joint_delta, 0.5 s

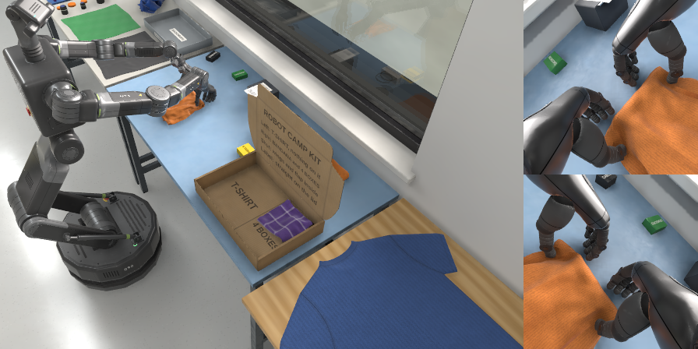R joints 72 5 -81 37 82 -51 5, 626 -16 22, -25 10 -96, 87 45 -18, 51, tips 15 13 124, 21 80 125, 4 79 125, -13 80 122, -28 82 109. L joints 64 15 -61 47 67 -59 3, 625 94 22, -24 -10 -97, -89 42 18, 52, tips 15 -13 124, 21 -80 125, 4 -80 125, -13 -80 121, -28 -83 109. Torso joints 321. Base. Camera -137 -1611 1385, 39 55 -74, 82 -57 1

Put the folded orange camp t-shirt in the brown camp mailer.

R498513497525494498515462t502529494i500484498m500491499r500492500l500492500 L495511499522496496512462t502471494i500516498m500509499r500507500l500508500 B500500500
